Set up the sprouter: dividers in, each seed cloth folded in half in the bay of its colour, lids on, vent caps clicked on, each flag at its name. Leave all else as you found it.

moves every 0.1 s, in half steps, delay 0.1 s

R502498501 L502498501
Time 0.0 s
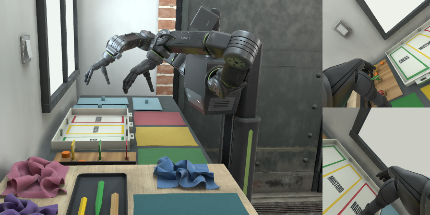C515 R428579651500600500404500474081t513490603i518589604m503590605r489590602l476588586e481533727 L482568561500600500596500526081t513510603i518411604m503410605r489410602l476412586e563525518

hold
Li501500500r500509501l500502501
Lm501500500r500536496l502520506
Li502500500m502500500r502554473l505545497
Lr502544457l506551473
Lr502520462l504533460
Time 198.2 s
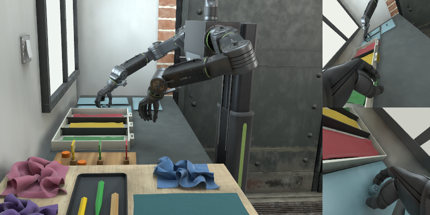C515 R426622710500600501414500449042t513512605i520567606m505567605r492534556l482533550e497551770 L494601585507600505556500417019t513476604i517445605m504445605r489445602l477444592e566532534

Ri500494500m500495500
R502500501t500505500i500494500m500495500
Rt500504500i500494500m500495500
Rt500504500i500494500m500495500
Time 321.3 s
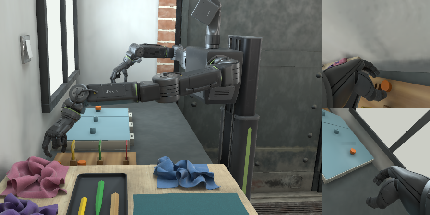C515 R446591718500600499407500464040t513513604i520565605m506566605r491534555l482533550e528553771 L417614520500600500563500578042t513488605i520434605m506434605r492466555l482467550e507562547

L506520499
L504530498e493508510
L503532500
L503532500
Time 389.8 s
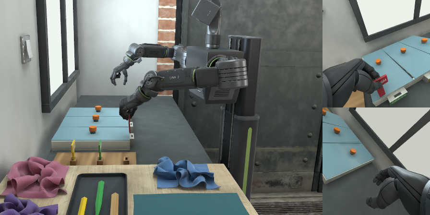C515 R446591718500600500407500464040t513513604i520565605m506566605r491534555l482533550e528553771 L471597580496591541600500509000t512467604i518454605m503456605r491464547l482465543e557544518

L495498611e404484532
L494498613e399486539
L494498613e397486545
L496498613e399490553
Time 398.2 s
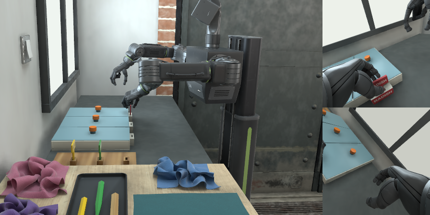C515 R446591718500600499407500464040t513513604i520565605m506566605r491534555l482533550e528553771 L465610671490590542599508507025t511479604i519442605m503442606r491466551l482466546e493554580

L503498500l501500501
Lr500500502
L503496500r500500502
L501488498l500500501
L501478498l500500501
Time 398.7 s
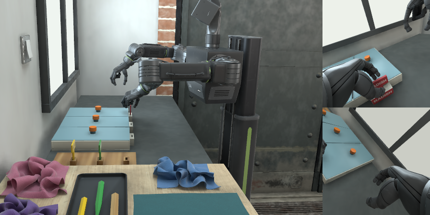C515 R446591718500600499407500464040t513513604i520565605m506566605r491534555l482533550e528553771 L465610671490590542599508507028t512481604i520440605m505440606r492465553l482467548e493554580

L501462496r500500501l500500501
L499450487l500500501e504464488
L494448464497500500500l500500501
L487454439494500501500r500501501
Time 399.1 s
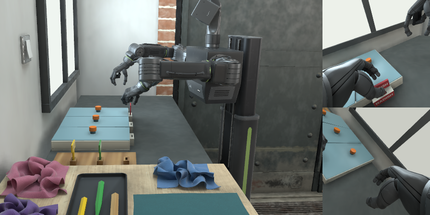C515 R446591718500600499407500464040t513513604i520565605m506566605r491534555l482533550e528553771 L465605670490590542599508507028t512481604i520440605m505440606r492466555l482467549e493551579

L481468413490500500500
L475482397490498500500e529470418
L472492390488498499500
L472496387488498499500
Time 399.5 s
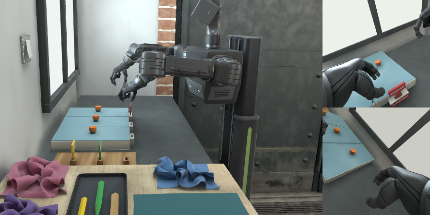C515 R446591718500600499407500464040t513513604i520565605m506566605r491534555l482533550e528553771 L462599658489592538599509507028t512481604i520440605m505440606r492466556l482467550e496545569

L472496387488498499500
L473496386488498499500e545482426
L475496387490498497500e548480429
L474494388490498497500e550480433
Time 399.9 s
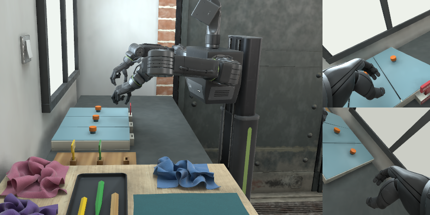C515 R446591718500600499407500464040t513513604i520565605m506566605r491534555l482533550e528553771 L457599639490594532599509507028t512481604i520440605m505440606r492466556l482467550e503542554

L472496387488498499500e550484440
L472496387488498499500
L473496386488498499500
L472494387488498499500
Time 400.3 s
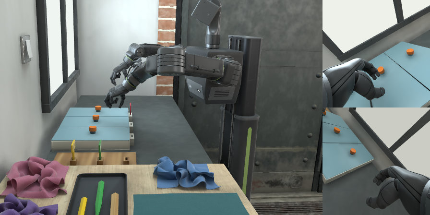C515 R446591718500600499407500464040t513513604i520565605m506566605r491534555l482533550e528553771 L452598620490596526599508508028t512481604i520440605m505440606r492466556l482467550e512539543

L473496386488498499500
L474496388488498499500e541492466
L473496386488498499500e542490468
L475498387488498499500e540492472
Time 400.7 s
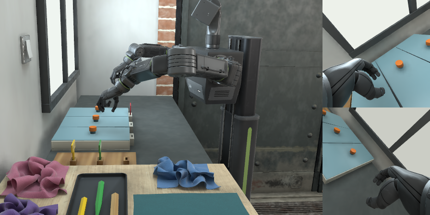C515 R446591718500600499407500464040t513513604i520565605m506566605r491534555l482533550e528553771 L447598601491598520599508508028t512481604i520440605m505440606r492466556l482467550e520538535

L475500387490498500500e535498475
L475500387490498500500
L475500387491498499500
L475500387491498499500
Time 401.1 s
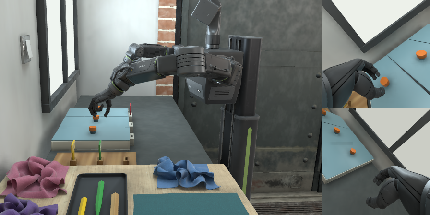C515 R446591718500600499407500464040t513513604i520565605m506566605r491534555l482533550e528553771 L442598581491599514599508509028t512481604i520440605m505440606r492466556l482467550e527537531

L475500387490500500500
L475502387490500500500
L475502387490498500500e510508493
L475502387490498500500e505506496
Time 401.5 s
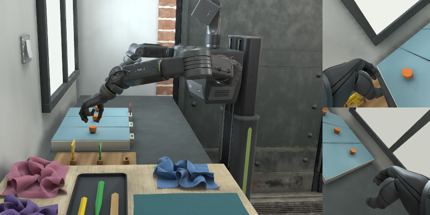C515 R446591718500600499407500464040t513513604i520565605m506566605r491534555l482533550e528553771 L438598562492599509599508508028t512481604i520440605m505440606r492466556l482467550e531539528

L473500386490498500500e498510499
L475500387490498500500e494512501
L476504392490498500500e490514503
L479508402
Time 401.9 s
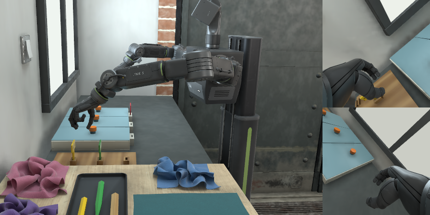C515 R446591718500600499407500464040t513513604i520565605m506566605r491534555l482533550e528553771 L433599543492600504599507509028t512481604i520440605m505440606r492466556l482467550e531540527

L484522425493500500500
L490534451
L496536475
L500530490
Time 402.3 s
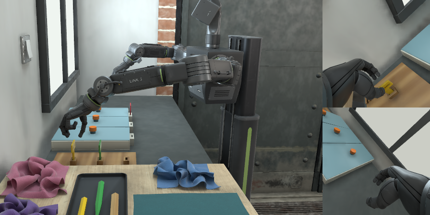C515 R446591718500600499407500464040t513513604i520565605m506566605r491534555l482533550e528553771 L430602529493600500599507509028t512481604i520440605m505440606r492466556l482467550e529544528

hold
L503508500
hold
hold
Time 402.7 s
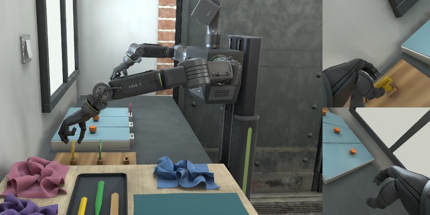C515 R446591718500600499407500464040t513513604i520565605m506566605r491534555l482533550e528553771 L429606528493600499599507509028t512481604i520440605m505440606r492466556l482467550e529546528

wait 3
L502498501
hold
hold
L502504501t500495500i500505500m500506500
L503510502
L504516501t500495500i500505500
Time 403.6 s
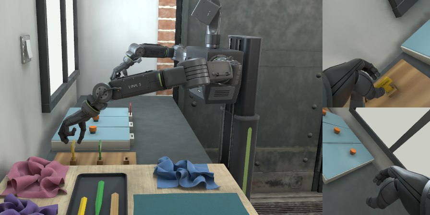C515 R446591718500600499407500464040t513513604i520565605m506566605r491534555l482533550e528553771 L429606528492600499599508509027t512480604i520441605m505441606r492466556l482467550e528546528

L504516501t500497500m500502499
L503516500t501490498i499505499m500505498r500500498l501500499
L503512500t500499500i500501500m500501500r500499500l501500500
Lr500499500
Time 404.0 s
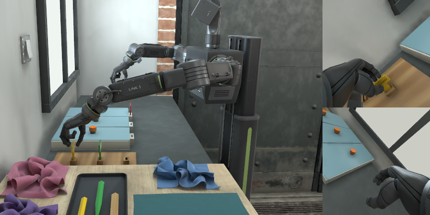C515 R446591718500600499407500464040t513513604i520565605m506566605r491534555l482533550e528553771 L429609528492600499599508509014t513474604i520447605m505447605r492466555l482467550e528547528

Lm500498501r500500501l500500501
hold
Lt500501500
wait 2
Lt500495500i500505500m500505500
hold
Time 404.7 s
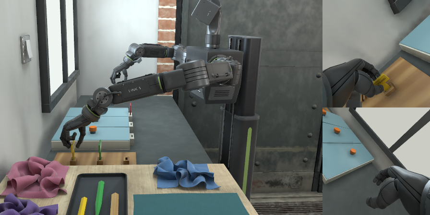C515 R446591718500600499407500464040t513513604i520565605m506566605r491534555l482533550e528553771 L429610528492600499599508509016t512475604i520447605m505447605r492466556l482467550e528548528

Li500505500m500505500
Lt500496500i500506500m500506500
Lt500496500i500505500m500505500
Lt500496500i500506500m500506500
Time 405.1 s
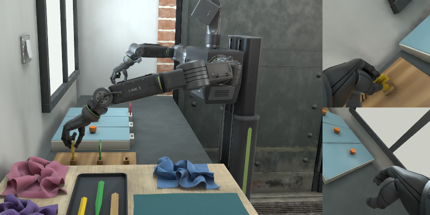C515 R446591718500600499407500464040t513513604i520565605m506566605r491534555l482533550e528553771 L429610528492600499599508509005t513470604i520453606m505453606r492466556l482467550e528548528

Lt501492497i499504498m500503498r500500499l500500499
Lt502484493i498507496m500506495r500500497l500500498
Lt503477489i497509495m499509493l501500498
Lt503479490l501500498
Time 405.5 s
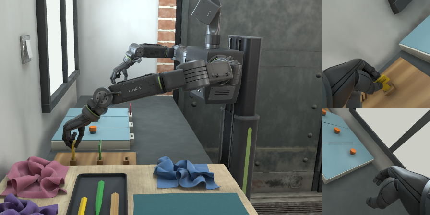C515 R446591718500600499407500464040t513513604i520565605m506566605r491534555l482533550e528553771 L429610528492600499599508509001t513468604i520455605m505455605r492466555l482467549e528548528

Li497511496m499511495r500500498l501500498
Lr500500498
Li498512495r500500498l500500498
hold
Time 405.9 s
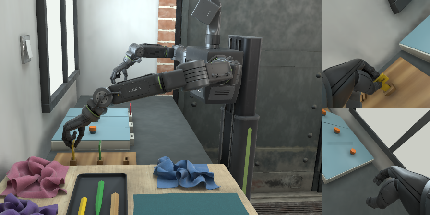C515 R446591718500600499407500464040t513513604i520565605m506566605r491534555l482533550e528553771 L429610528492600499599508509000t513467604i519455606m505455605r492466552l483467547e528548528

Lr500500498l500500498
hold
hold
L502496501t502479491i497510495r500499498l500499499
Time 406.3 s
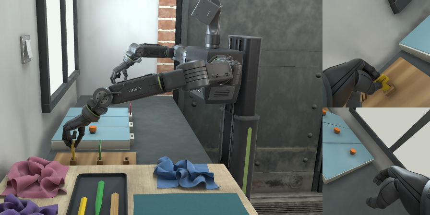C515 R446591718500600499407500464040t513513604i520565605m506566605r491534555l482533550e528553771 L429610528492600499599508509000t513468604i520456605m506455605r492467550l482467545e528548528

L502494501
L502488501
L503484500
L503480500
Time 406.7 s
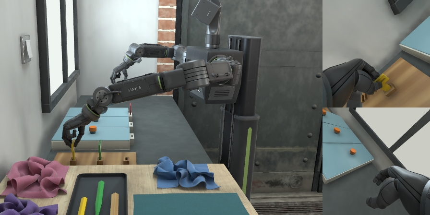C515 R446591718500600499407500464040t513513604i520565605m506566605r491534555l482533550e528553771 L429609528492600499599508509000t512467604i519455605m506455605r492466548l482466544e528548528

L503476500r500499499l500499499
L503474500
L503474500
L503480500
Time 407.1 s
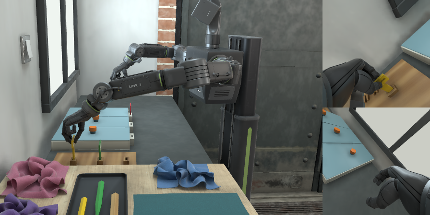C515 R446591718500600499407500464040t513513604i520565605m506566605r491534555l482533550e528553771 L429605528492600499599508509000t512467604i519455605m506455605r492465547l482465543e529546528

hold
L502496501
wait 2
L504492505
L505484511e500484503
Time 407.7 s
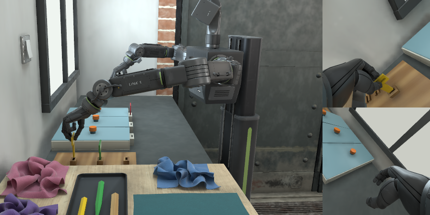C515 R446591718500600499407500464040t513513604i520565605m506566605r491534555l482533550e528553771 L429603528492600499599508509000t512467604i519455605m506455605r492465547l482465543e529545528

L507472522
L510464534
L518464554
L526470570
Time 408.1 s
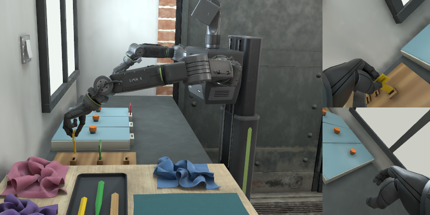C515 R446591718500600500407500464040t513513604i520565605m506566605r491534555l482533550e528553771 L430600531492600499599508509000t512467604i519455605m506455605r492465547l482465543e530542528

L534482587
L540490597
L543496602
L544500604502500501500e503484502
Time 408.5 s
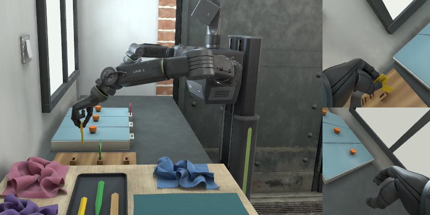C515 R446591718500600499407500464040t513513604i520565605m506566605r491534555l482533550e528553771 L435596544492600499599508509000t512467604i519455605m506455605r492465547l482465543e532538527

L545500606e497486505
L545500606e493486507
L547500604500502500500e485488511
L545500603e476492517
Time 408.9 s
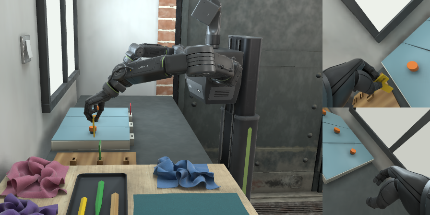C515 R446591718500600499407500464040t513513604i520565605m506566605r491534555l482533550e528553771 L442596562491600499599509509000t512467604i519455605m506455605r492465547l482465543e533536528

L544500604e472490519
L544502604502500501500t502480491i499510496m499511494r499499499e465490525
L544502604
L545502603
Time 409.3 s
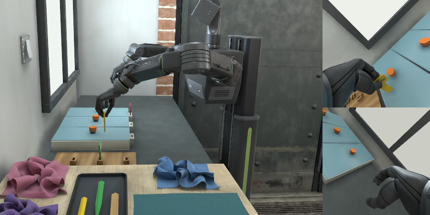C515 R446591718500600499407500464040t513513604i520565605m506566605r491534555l482533550e528553771 L449596580491600499599509508000t512467604i519455605m506455605r492465547l482465543e528534530

L545500603i498509497m496512493
L545500603500502500500
L545500603e445488554
L547500604e442484564
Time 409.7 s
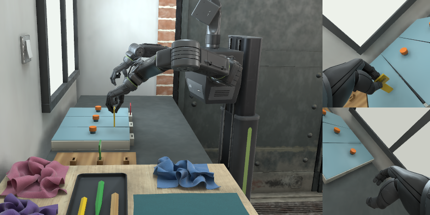C515 R446591718500600499407500464040t513513604i520565605m506566605r491534555l482533550e528553771 L456597597490600499599510509000t513467604i520455606m508456605r491464547l482465543e521533537

L547500604e443470577
L545500603e446450594
L542506596502500501500e453438604
L538512585e461440607
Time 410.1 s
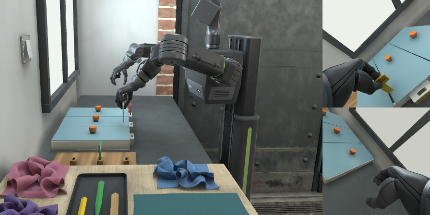C515 R446591718500600500407500464040t513513604i520565605m506566605r491534555l482533550e528553771 L463597615490600499599510508000t513467604i519455606m508456605r491464547l482465543e511528549

L530524568e466466589
L524530549500500500500
L515530530
L511524520
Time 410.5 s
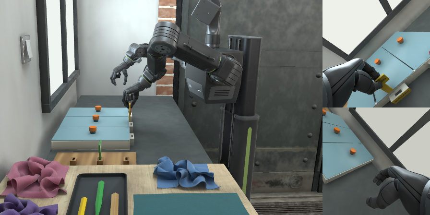C515 R446591718500600499407500464040t513513604i520565605m506566605r491534555l482533550e528553771 L468600628490599499599510508000t513467604i519455606m508456605r491464547l482465543e505521565

hold
hold
L503500500
hold
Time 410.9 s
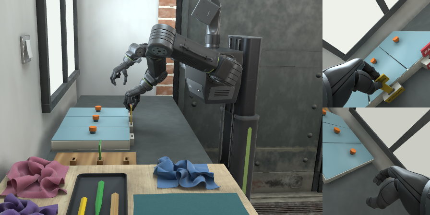C515 R446591718500600499407500464040t513513604i520565605m506566605r491534555l482533550e528553771 L469603630490599499599510508000t513467604i519455606m507456605r491464547l482465543e502523568

hold
hold
Lt503479491m497513492
L502500497
Li499509496m498512493
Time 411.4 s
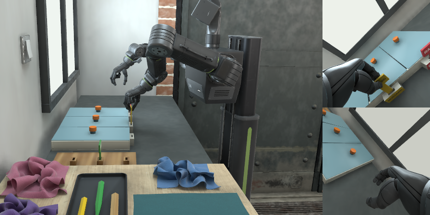C515 R446591718500600499407500464040t513513604i520565605m506566605r491534555l482533550e528553771 L469604630490599499599510508000t513467604i519455606m505456605r491464547l482465543e502523568

Lm501508496
Lm501506497
Lt502479491i498508497m501507496
Lm499511494
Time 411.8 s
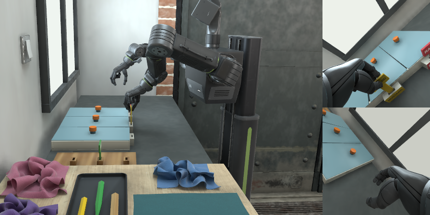C515 R446591718500600499407500464040t513513604i520565605m506566605r491534555l482533550e528553771 L469604630490599499599510508000t514467604i521455606m505455605r491464547l482465543e502523567

hold
hold
L502500497t501481491m500509494
L502502497
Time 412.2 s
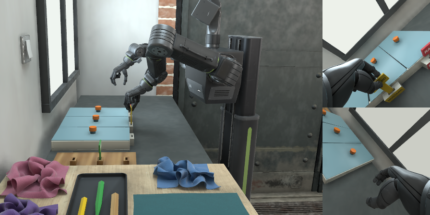C515 R446591718500600499407500464040t513513604i520565605m506566605r491534555l482533550e528553771 L469604630490599499599510508000t514467604i522454606m503455605r491464547l482465543e502523567

L502504497
L502504497i497509496m502508496
L502506497
L504508498
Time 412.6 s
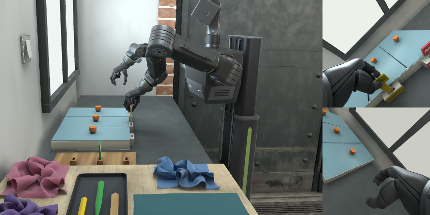C515 R446591718500600499407500464040t513513604i520565605m506566605r491534555l482533550e528553771 L469604630490599499599510508000t514467604i522454606m505455605r491464547l482465543e502524567

L503510500m499512494
L503510500
L501510498
L501510498m496513493
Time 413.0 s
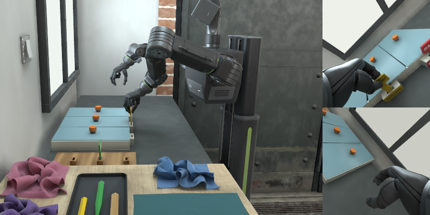C515 R446591718500600499407500464040t513513604i520565605m506566605r491534555l482533550e528553771 L470606630490599499599510508000t514467604i522455605m508455605r491464547l482465543e502525567

hold
hold
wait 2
L503502500
L504508498
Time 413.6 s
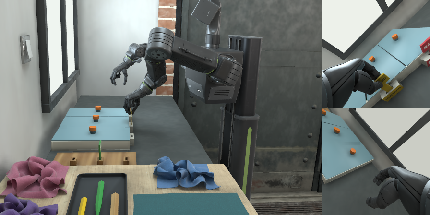C515 R446591718500600499407500464040t513513604i520565605m506566605r491534555l482533550e528553771 L469607630490599499599510508000t514467604i522455605m508455605r491464547l482465543e501526568

L504512498
L504512498
L503512500
L503510500
